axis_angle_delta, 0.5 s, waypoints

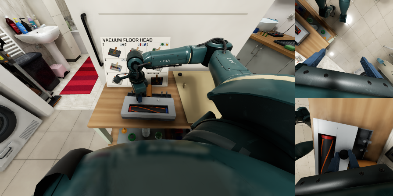R 406 -204 910, 0 -1 -100, 97 -24 0, 27. L 364 203 1161, 0 0 -100, 0 100 0, 110. Base. Head -34 49. Camera 94 -44 1303, 55 -37 -75, -57 -82 0

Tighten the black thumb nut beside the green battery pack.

right position: -0.1 0.0 -0.1; rotation: 0.01 -0.01 -1.00 65.2; gripper: 1.8
left position: 0.0 0.0 0.1; rotation: -0.23 0.53 -0.82 0.1
base: 0.0 0.0 0.0
head: 0.1 0.0
